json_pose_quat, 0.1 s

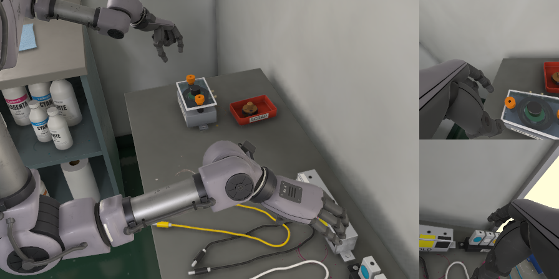R 494 -219 184, 30 -2 -95, 84 -47 27, 96, tips 15 -12 123, 26 105 124, 5 106 125, -16 106 122, -40 102 103. L 360 486 195, 17 -19 -97, -76 -65 0, 32, tips 15 -14 124, 23 -79 126, 5 -43 74, -11 -40 66, -27 -38 59. Base. Camera 207 -662 838, 16 73 -66, 97 -26 -5
{"right": {"position": [0.494, -0.219, 0.184], "rotation": [0.086, 0.849, 0.507, 0.123], "gripper": 0.096, "thumb": [0.015, -0.012, 0.123], "index": [0.026, 0.105, 0.124], "middle": [0.005, 0.106, 0.125], "ring": [-0.016, 0.106, 0.122], "little": [-0.040, 0.102, 0.103]}, "left": {"position": [0.360, 0.486, 0.195], "rotation": [0.054, 0.901, -0.413, 0.117], "gripper": 0.032, "thumb": [0.015, -0.014, 0.124], "index": [0.023, -0.079, 0.126], "middle": [0.005, -0.043, 0.074], "ring": [-0.011, -0.040, 0.066], "little": [-0.027, -0.038, 0.059]}, "base": [0.000, 0.000, 0.000]}

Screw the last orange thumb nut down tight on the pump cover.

{"left": {"position": [0.349, 0.486, 0.202], "rotation": [0.043, 0.944, -0.296, 0.142], "index": [0.024, -0.079, 0.126], "ring": [-0.012, -0.040, 0.065]}}
